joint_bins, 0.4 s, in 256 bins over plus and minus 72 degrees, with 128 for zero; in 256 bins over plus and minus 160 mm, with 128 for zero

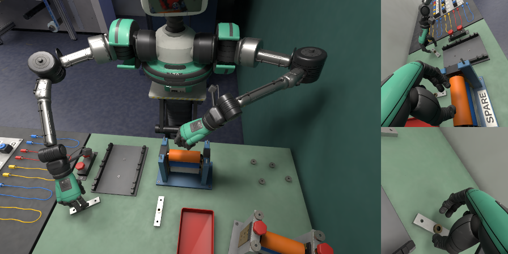R joints 87 65 -111 87 95 -29 -9, 536 -327 67, -1 -1 -100, 89 46 -2, 40, tips 15 20 124, 23 74 125, 7 75 125, -10 40 66, -22 39 60. L joints 111 59 -107 121 117 -51 -21, 370 79 259, -9 -4 -100, -25 97 -1, 33, tips 15 -23 125, 24 -70 126, 7 -71 125, -10 -41 62, -21 -39 57. Torso joints 361. Base. Camera 775 98 849, -62 -3 -78, -6 100 1

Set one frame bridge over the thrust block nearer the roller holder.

123 125 132 120 141 127 110 108 128 128 128 128 128 128 128 128 128 128 128 128 128 128 128 128 164 128 136 123 118 134 88 128 128 128 128 128 128 128 128 128 128 128 130 128 128 129 128 128 128 128
